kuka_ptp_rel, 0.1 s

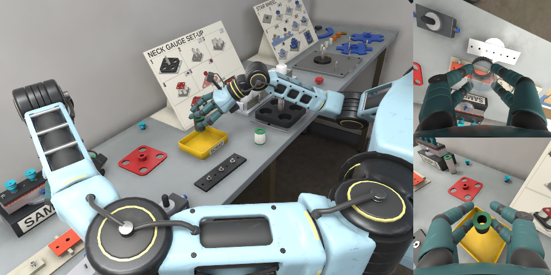R joints 43 24 -34 96 -136 61 -89, 643 -64 110, 66 51 -55, 60 -80 -1, 26, tips 19 -21 131, 19 21 131, -19 22 131, -19 -22 131. L joints 95 52 -78 69 -93 106 128, 551 377 165, 0 0 -100, -35 94 0, 27, tips 20 22 130, 19 -22 130, -19 -24 130, -19 25 130. Torso joints 646. Base. Camera 28 540 608, 58 -60 -56, -76 -65 -9

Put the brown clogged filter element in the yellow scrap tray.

R: PTP_REL {A1 -0.01, A2 0.00, A3 -0.05, A4 -0.06, A5 -0.01, A6 -0.09, A7 -0.01}
R: GRIP(25.9)
L: GRIP(11.6)
